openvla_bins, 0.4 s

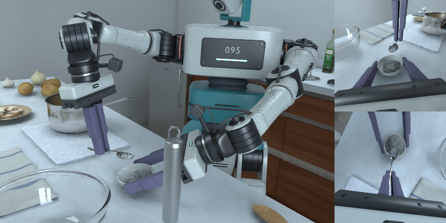R -156 87 773, 15 95 28, -51 32 -80, 6. L -72 145 738, -88 37 30, 14 -41 90, 82. Camera 1294, 4 -95 -30

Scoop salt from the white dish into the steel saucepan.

89 91 162 122 170 142 0 128 128 128 128 128 128 151
